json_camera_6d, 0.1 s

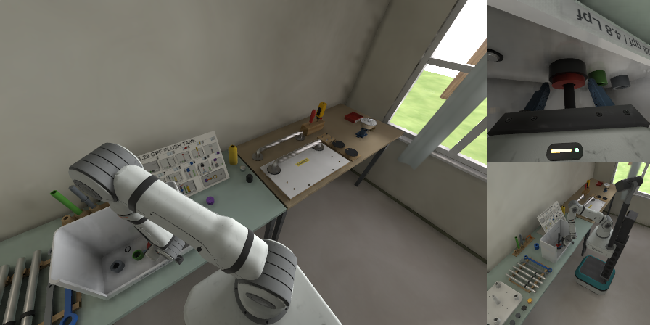R -393 352 778, -64 28 71, -43 63 -64, 71. Base. Head -32 45. Camera 848, 0 -71 -71
{"arm": {"position": [-0.393, 0.352, 0.778], "rotation": [0.632, 0.721, 0.285, -0.435, 0.633, -0.640], "gripper": 0.071}, "base": [0.000, 0.000, 0.000], "head": [-0.555, 0.784]}

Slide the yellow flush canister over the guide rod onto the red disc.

{"arm": {"position": [-0.393, 0.350, 0.777], "rotation": [0.635, 0.719, 0.282, -0.435, 0.635, -0.639], "gripper": 0.071}, "base": [0.000, 0.000, 0.000], "head": [-0.553, 0.784]}
